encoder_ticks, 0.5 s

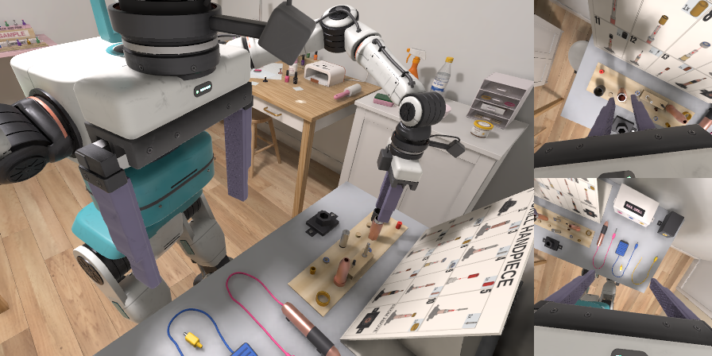R joints 148 40 -117 98 -47 98 -129, 388 -208 356, 0 0 -100, 0 -100 0, 128. L joints 112 33 -124 81 112 -73 59, 539 233 104, 0 0 -100, 35 -94 0, 37. Torso joints 328. Base. Camera 556 -362 588, -39 69 -61, 85 52 4
3726,2506,719,3167,1512,3168,580,128,3323,2429,639,2969,3326,1214,2718,37,328,0,0,2048

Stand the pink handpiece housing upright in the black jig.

3726,2506,719,3167,1512,3168,580,128,3290,2432,635,2968,3304,1243,2720,37,328,0,0,2048
